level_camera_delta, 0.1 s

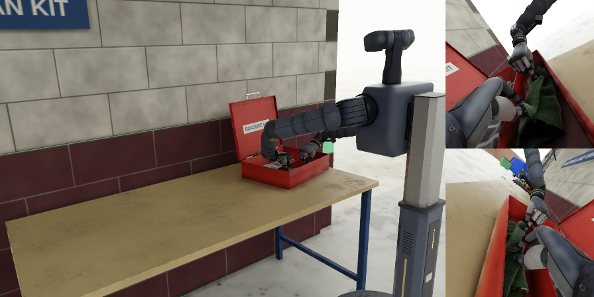R 448 636 1963, -23 95 -19, -82 -30 -49, 0, tips 14 41 125, 22 55 126, 7 45 63, -10 43 56, -22 42 51. L 336 631 1908, 31 91 28, -50 41 -76, 0, tips 15 -39 125, 17 -54 126, 6 -45 63, -10 -43 56, -22 -42 51. Base. Camera 697, -1 25 97, 100 4 0

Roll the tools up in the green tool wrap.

R500500500500500500501t502519493i497481492m500500500r500500500l500500500 L499502501500500500500t502479492i504521491m500500500r500500500l500500500 B500500500
